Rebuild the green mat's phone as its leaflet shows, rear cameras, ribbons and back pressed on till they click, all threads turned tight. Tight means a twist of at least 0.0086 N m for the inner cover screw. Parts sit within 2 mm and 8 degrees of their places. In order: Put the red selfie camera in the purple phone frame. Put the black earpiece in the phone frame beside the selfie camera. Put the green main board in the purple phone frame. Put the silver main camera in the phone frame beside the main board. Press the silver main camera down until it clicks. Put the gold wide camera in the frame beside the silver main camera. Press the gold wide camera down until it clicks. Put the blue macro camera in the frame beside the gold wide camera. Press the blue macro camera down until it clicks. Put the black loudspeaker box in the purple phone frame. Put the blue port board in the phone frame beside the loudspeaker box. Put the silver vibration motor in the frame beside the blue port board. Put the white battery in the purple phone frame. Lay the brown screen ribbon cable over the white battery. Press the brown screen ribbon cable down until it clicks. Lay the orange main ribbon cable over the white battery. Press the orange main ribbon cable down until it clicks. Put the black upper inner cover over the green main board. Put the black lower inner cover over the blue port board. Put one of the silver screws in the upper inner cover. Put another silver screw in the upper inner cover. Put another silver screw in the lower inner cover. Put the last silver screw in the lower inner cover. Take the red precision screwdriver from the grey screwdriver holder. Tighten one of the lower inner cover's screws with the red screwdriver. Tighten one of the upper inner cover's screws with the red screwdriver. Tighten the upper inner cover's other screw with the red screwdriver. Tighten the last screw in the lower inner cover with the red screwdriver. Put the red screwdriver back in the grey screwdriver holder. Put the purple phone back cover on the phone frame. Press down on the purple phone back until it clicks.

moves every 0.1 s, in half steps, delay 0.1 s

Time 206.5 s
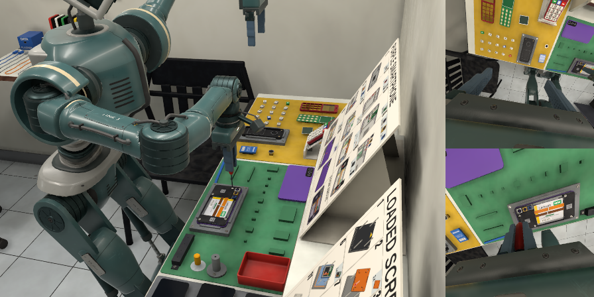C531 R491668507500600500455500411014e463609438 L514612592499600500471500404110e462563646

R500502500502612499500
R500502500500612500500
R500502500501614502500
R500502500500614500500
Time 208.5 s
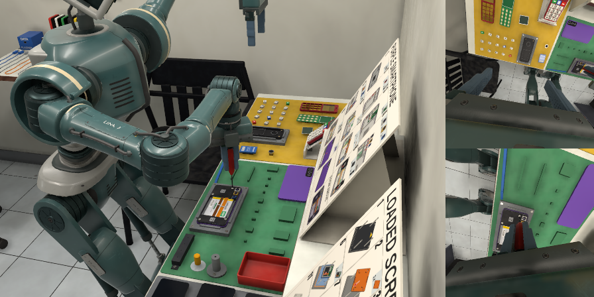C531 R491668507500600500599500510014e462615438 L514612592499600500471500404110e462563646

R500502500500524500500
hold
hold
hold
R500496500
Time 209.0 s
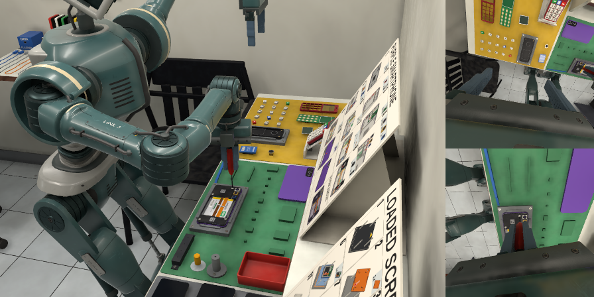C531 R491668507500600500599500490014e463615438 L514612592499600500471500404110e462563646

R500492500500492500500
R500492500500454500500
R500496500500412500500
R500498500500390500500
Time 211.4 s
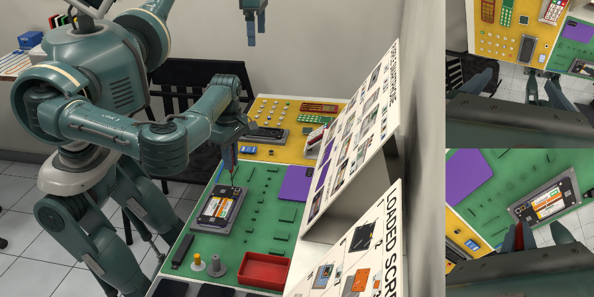C531 R491667507501600500451500413014e463609438 L514612592499600500471500404110e462563646

R500502500500392500500
R500506500500434500500
R500510500500482500500
R500506500500542500500
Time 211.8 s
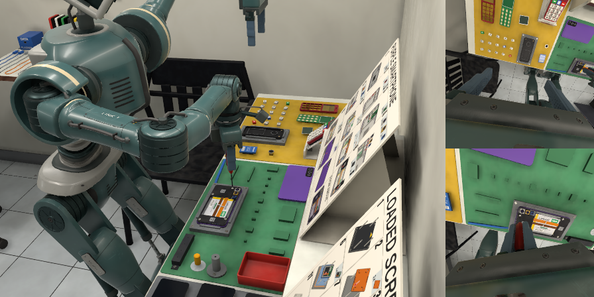C531 R491667507500600500519500402014e463608438 L514612592499600500471500404110e462562646

R500502500500588500500
R500502500500608500500
R500500500500612500500
R500500500500616500500
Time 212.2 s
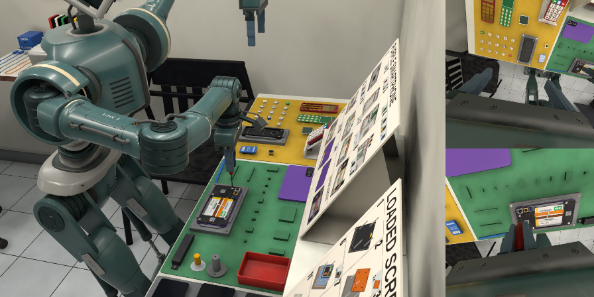C531 R491668507500600500469500405014e463609438 L514612592499600500471500404110e462562646

R500500500500614500500
R500500500500614500500
R500500500500614500500
R500500500500612500500
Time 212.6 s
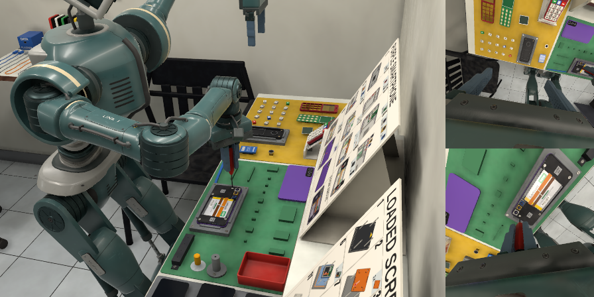C531 R491668507500600500408500461014e463610438 L514612592499600500471500404110e462563646

R500500500500612500500
R500500500500614500500e500500500
R500500500500612500500
R500500500500612500500
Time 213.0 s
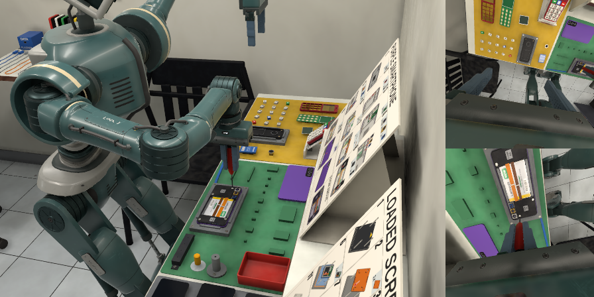C531 R491668507500600500409500542014e463611438 L514612592499600500471500404110e462562646

R500500500500614500500
R500500500500614500500
R500500500500614500500
R500500500500614500500
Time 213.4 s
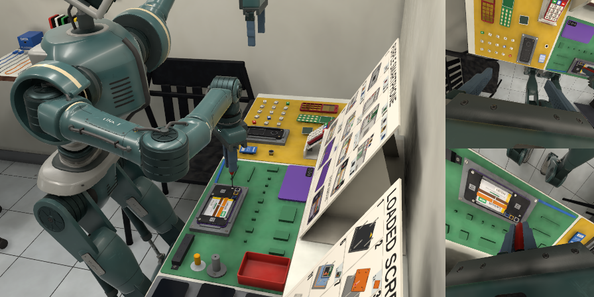C531 R491668507500600500470500595014e463613438 L514612592499600500471500404110e462562646

R500500500500614500500
R500500500500612500500
R500500500500614500500
R500500500500616500500e500504500
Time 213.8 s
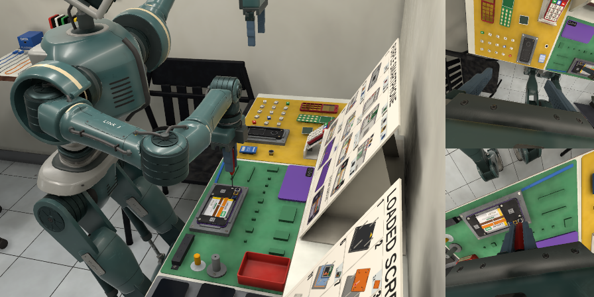C531 R491668507500600500550500587014e462615438 L514612592499600500471500404110e462562646

R500500500500614500500
R500500500500612500500
R500500500500606500500
R500496500500566500500
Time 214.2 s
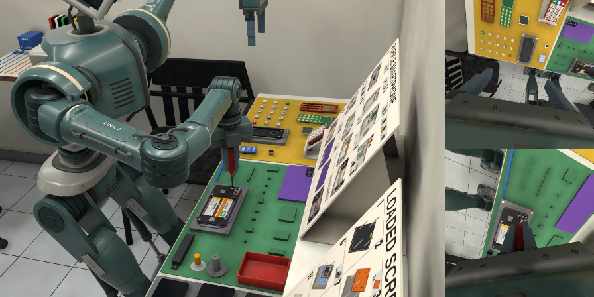C531 R491668507500600500598500520014e462616438 L514612592499600500471500404110e462563646

R500490500500516500500
R500492500500458500500
R500496500500412500500
R500500500500392500500
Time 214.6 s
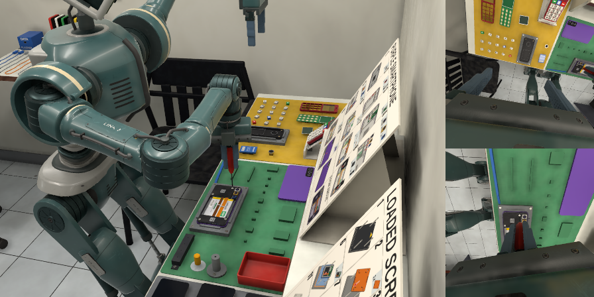C531 R491667507500600500600500504014e462616438 L514612592499600500471500404110e462563646

R500500500500388500500
R500500500500388500500
R500500500500386500500
R500500500500386500500
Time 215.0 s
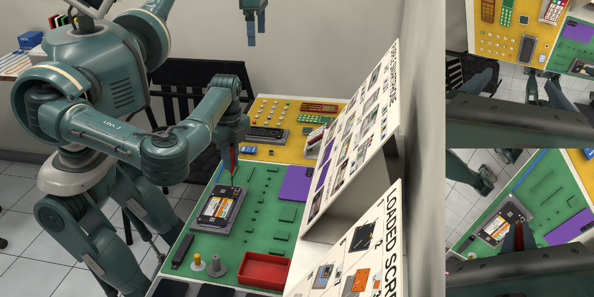C531 R491667507500600500566500575014e463615438 L514612592499600500471500404110e462563646

R500500500500386500500
R500500500500386500500
R500500500500386500500
R500500500500386500500
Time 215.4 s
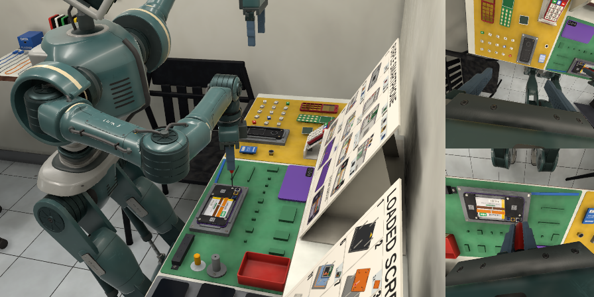C531 R491667507500600500488500599014e463613438 L514612592499600500471500404110e462563646

R500500500500388500500
R500500500500386500500e500484496
R500500500502388499500
R500498500500386500500
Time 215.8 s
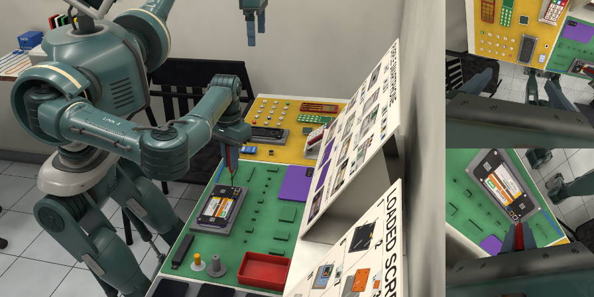C531 R491667507500600500418500557014e463611438 L514612592499600500471500404110e462563646

R500498500500386500500
R500500500500386500500
R500500500500386500500
R500500500500386500500
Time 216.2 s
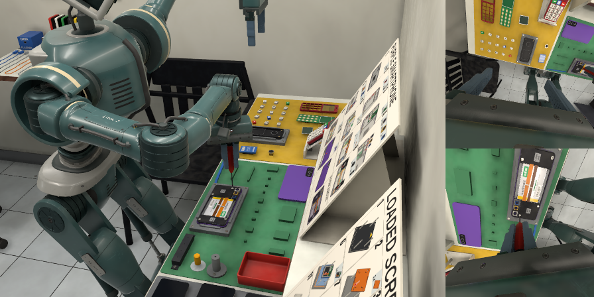C531 R491667507500600500402500478014e463610438 L514612592499600500471500404110e462563646

R500500500500386500500
R500500500500386500500
R500500500500386500500
R500500500500386500500
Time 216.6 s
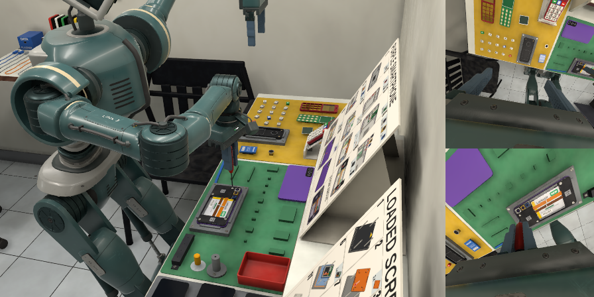C531 R491667507500600500451500413014e463609438 L514612592499600500471500404110e462563646

R500500500500392500500
R500506500499432498500
R500510500499474498500
R500508500
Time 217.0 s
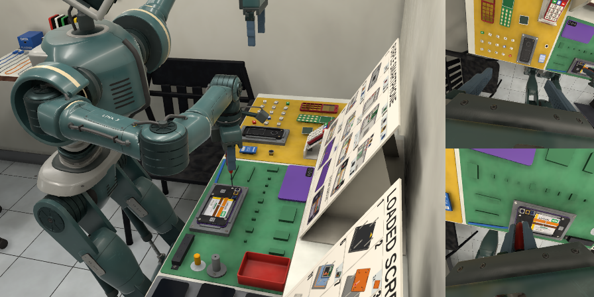C531 R491667507500600500519500402014e463609438 L514612592499600500471500404110e462563646

hold
hold
R500502500500508500500
R500502500500546500500
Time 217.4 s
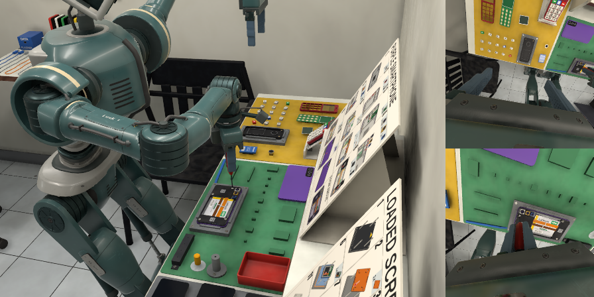C531 R491668507500600500520500402014e463609438 L514612592499600500471500404110e462563646

R500502500500588500500
R500502500500612500500
R500502500500616500500e499502498
R500502500500612500500
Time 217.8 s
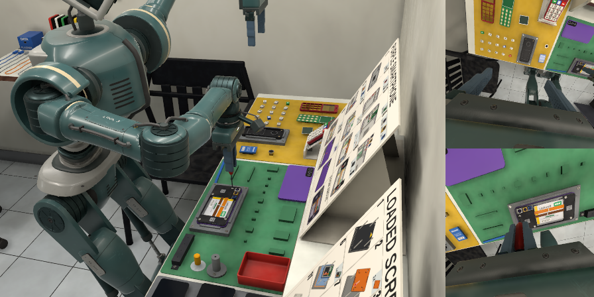C531 R491668507500600500458500409014e463610438 L514612592499600500471500404110e462563646

R500502500500612500500
R500502500500614500500
R500502500502614499500
R500502500502614499500
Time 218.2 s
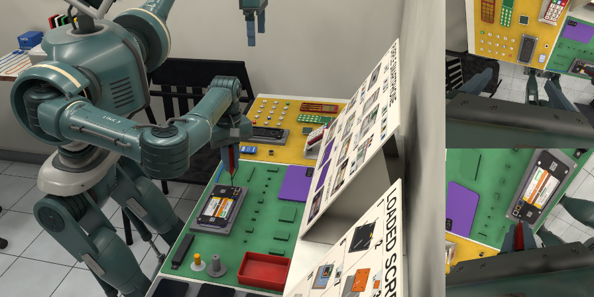C531 R491668507500600499405500470014e463611438 L514612592499600500471500404110e462563646

R500502500501616502500
R500502500501614502500
R500500500500614500500e499502498
R500500500500614500500
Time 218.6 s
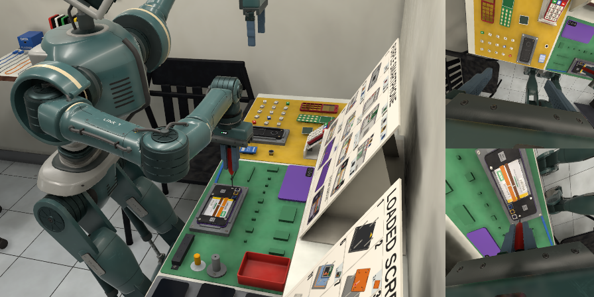C531 R491668507500600500414500551014e463613438 L514612592499600500471500404110e462563646

R500500500500614500500
R500500500500614500500
R500500500500614500500
R500500500500612500500
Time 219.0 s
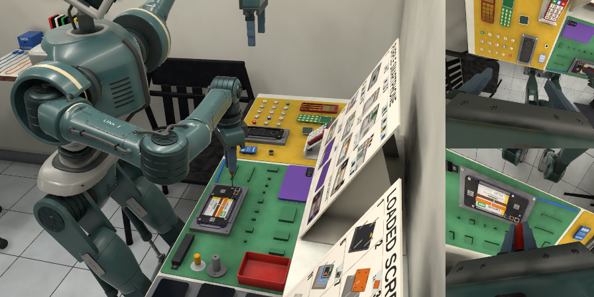C531 R491668507500600500481500598014e463614438 L514612592499600500471500404110e462563646

R500500500500612500500
R500500500500612500500
R500500500500612500500
R500500500500612500500
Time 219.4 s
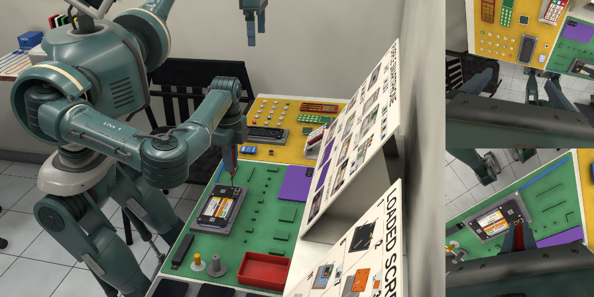C531 R491668507500600500559500581014e462616438 L514612592499600500471500404110e462563646

R500500500500614500500e499502498
R500500500500614500500
R500500500501606502500
R500496500501568502500
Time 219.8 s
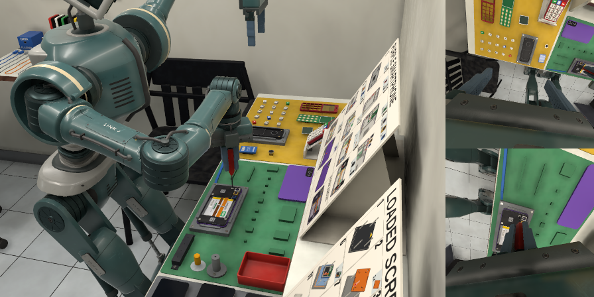C531 R491668507500600500599500511014e462618438 L514612592499600500471500404110e462563646

R500490500500518500500
R500492500500458500500
R500496500500412500500
R500500500500392500500
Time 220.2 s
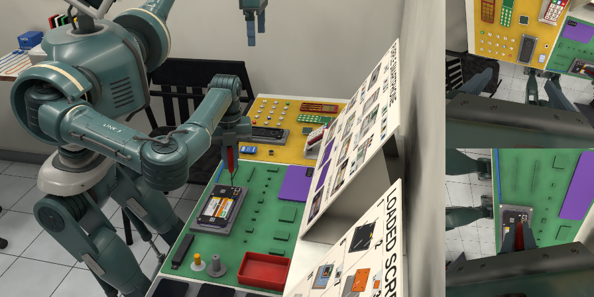C531 R491667507500600500599500513014e462618438 L514612592499600500471500404110e462563646

R500500500499388498500
R500500500500388500500
R500500500500388500500
R500500500500388500500
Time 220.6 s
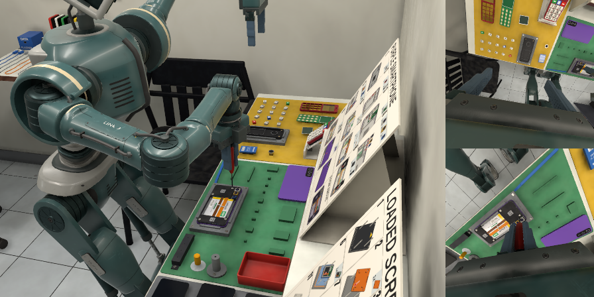C531 R491667507500600500558500582014e462616438 L514612592499600500471500404110e462563646

R500500500502386499500
R500500500502388499500
R500500500500386500500
R500500500500388500500
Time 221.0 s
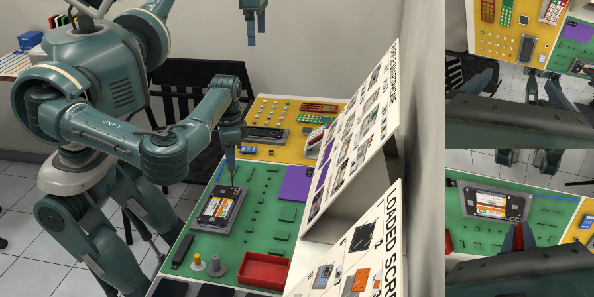C531 R491667507500600500478500598014e462614438 L514612592499600500471500404110e462563646

R500500500500388500500
R500500500500386500500
R500500500500388500500
R500500500502386499500
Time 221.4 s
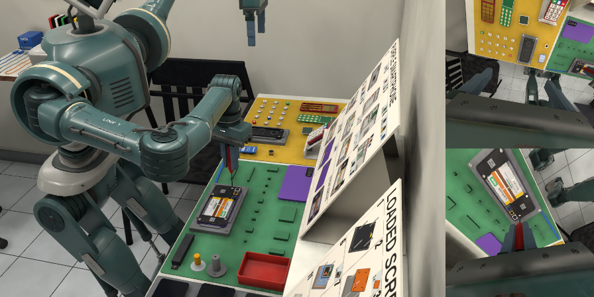C531 R491667507500600500413500550014e463613438 L514612592499600500471500404110e462563646

R500498500502388499500
R500498500500386500500
R500500500500388500500
R500500500500386500500
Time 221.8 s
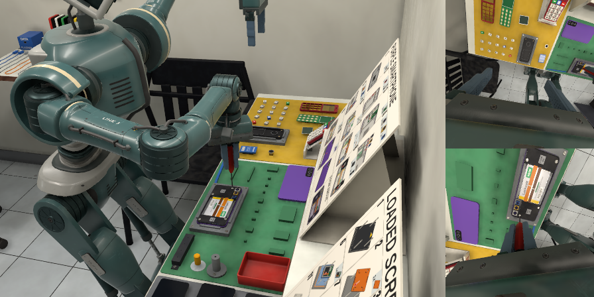C531 R491667507500600500405500470014e463612438 L514612592499600500471500404110e462563646

R500500500499386498500
R500500500499388498500
R500500500500388500500
R500500500500388500500
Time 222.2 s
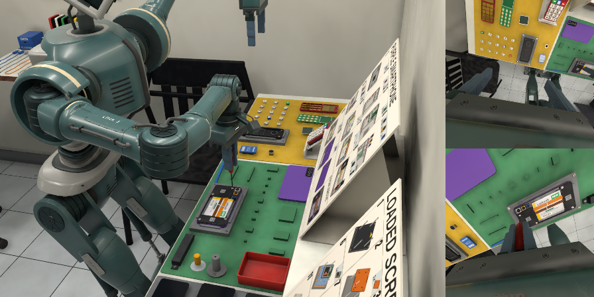C531 R491667507500600500458500409014e463610438 L514612592499600500471500404110e462563646

R500500500500386500500
R500500500500386500500
R500500500500386500500
R500500500500386500500
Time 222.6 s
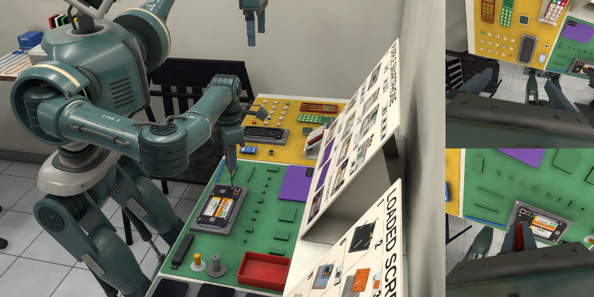C531 R491667507500600500539500408014e463610438 L514612592499600500471500404110e462563646

R500500500500394500500
R500506500500432500500
R500510500
R500508500e501496502
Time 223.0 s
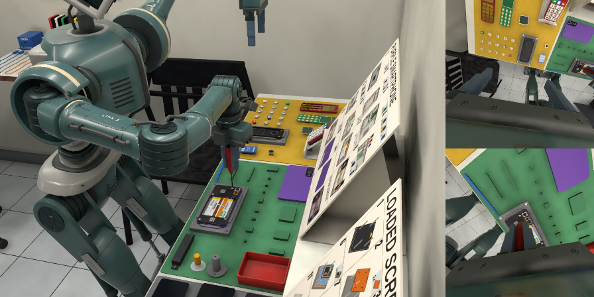C531 R491668507500600500585500447014e463609438 L514612592499600500471500404110e462563646

R500502500499500498500
hold
R500502500500500500500
R500502500501508502500
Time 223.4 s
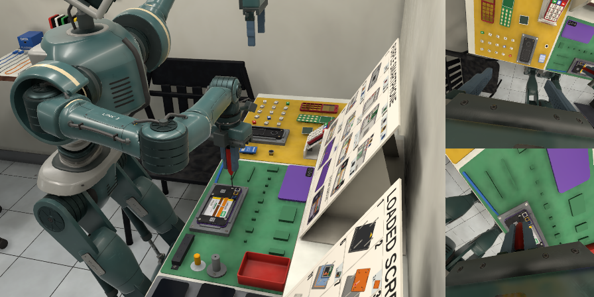C531 R491668507501600500585499447014e463608438 L514612592499600500471500404110e462562646

R500502500500546500500
R500502500500586500500
R500502500500606500500
R500502500501606502500
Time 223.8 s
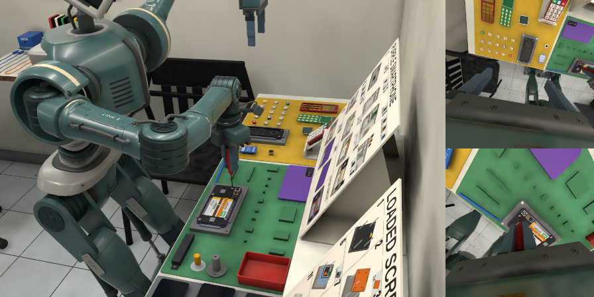C531 R491668507500600500557499418014e463609438 L514612592499600500471500404110e462562646

R500502500500582500500
R500502500500554500500
R500502500500540500500
R500502500500538500500
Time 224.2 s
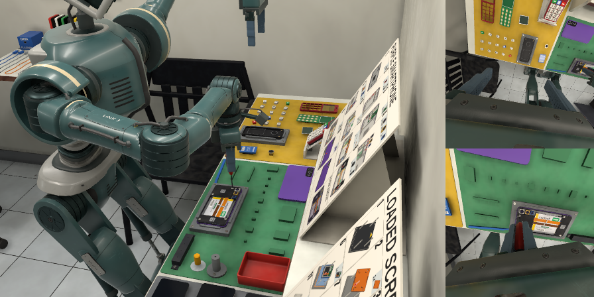C531 R491668507500600500507500400014e463610438 L514612592499600500471500404110e462562646

R500502500500538500500
R500502500502542499500
R500502500502566499500
R500502500501594502500
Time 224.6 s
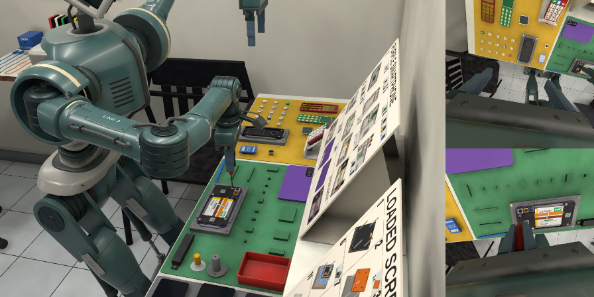C531 R491668507501600500476500403014e463610438 L514612592499600500471500404110e462562646

R500502500501608502500
R500502500500612500500
R500502500500610500500
R500502500500610500500
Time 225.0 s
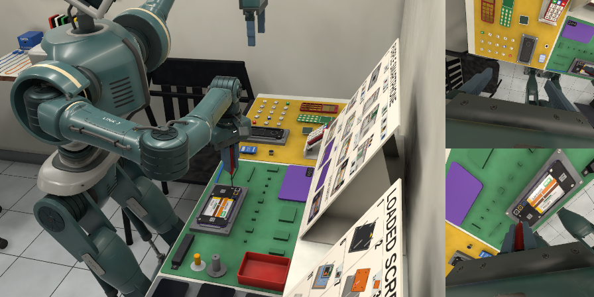C531 R491668507500600500415500448014e463612438 L514612592499600500471500404110e462562646

R500502500500612500500e499504498
R500502500500610500500
R500502500500610500500
R500502500500610500500
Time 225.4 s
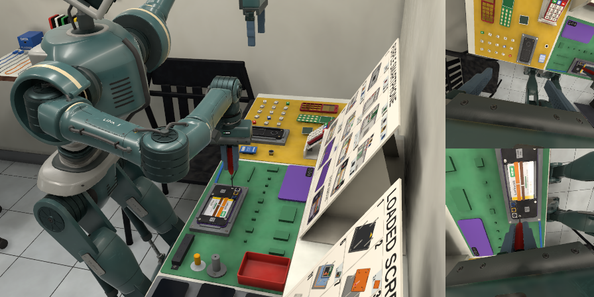C531 R491668507500600500403500526014e463613438 L514612592499600500471500404110e462563646

R500502500500612500500
R500502500500606500500
R500502500500586500500
R500502500500568500500
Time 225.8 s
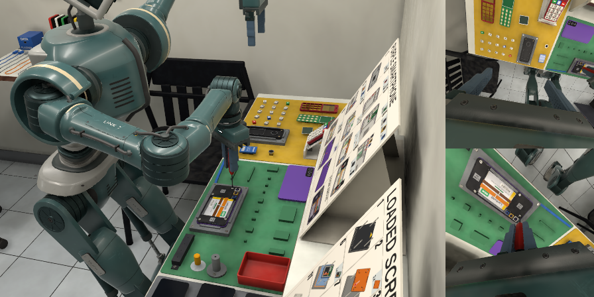C531 R491668507500600500450500587014e463615438 L514612592499600500471500404110e462563646

R500502500500556500500
R500502500500552500500
R500502500500552500500
R500502500500554500500
